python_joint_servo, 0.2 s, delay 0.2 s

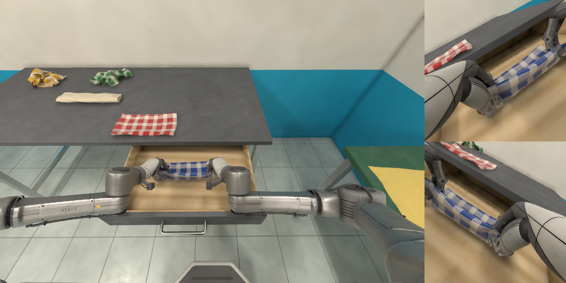R joints 36 34 -79 114 -3 -65 91, 518 5 729, 8 24 -97, 97 20 13, 1, tips 18 47 131, 25 62 135, 7 64 135, -11 62 131. L joints 30 65 -78 119 -7 -40 97, 517 205 729, 8 -24 -97, -97 19 -13, 0, tips 18 -47 131, 24 -63 135, 7 -63 135, -11 -59 130. Torso joints 689. Base. Head 0 48. Camera 133 1 1386, 67 0 -75, 0 -100 0
right.servo_j([0.630, 0.602, -1.382, 1.994, -0.058, -1.141, 1.580])
right.gripper.move(0.001)
right.move_thumb(0.018, 0.047, 0.131)
right.move_index(0.025, 0.062, 0.135)
right.move_middle(0.007, 0.064, 0.135)
right.move_ring(-0.011, 0.062, 0.131)
left.servo_j([0.529, 1.126, -1.360, 2.074, -0.118, -0.702, 1.685])
left.gripper.move(0.000)
left.move_thumb(0.018, -0.047, 0.131)
left.move_index(0.024, -0.063, 0.135)
left.move_middle(0.007, -0.063, 0.135)
left.move_ring(-0.011, -0.059, 0.130)
torso.move(0.689)
base.move(0.000, 0.000, 0.000)
head.move(0.001, 0.838)

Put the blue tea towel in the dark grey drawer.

right.servo_j([0.592, 0.593, -1.396, 1.995, -0.079, -1.145, 1.584])
right.gripper.move(0.000)
right.move_thumb(0.019, 0.062, 0.124)
right.move_index(0.023, 0.049, 0.130)
right.move_middle(0.007, 0.058, 0.132)
right.move_ring(-0.011, 0.061, 0.130)
left.servo_j([0.481, 1.121, -1.358, 2.077, -0.148, -0.701, 1.690])
left.move_thumb(0.019, -0.063, 0.125)
left.move_index(0.022, -0.049, 0.130)
left.move_middle(0.006, -0.056, 0.132)
head.move(-0.001, 0.837)
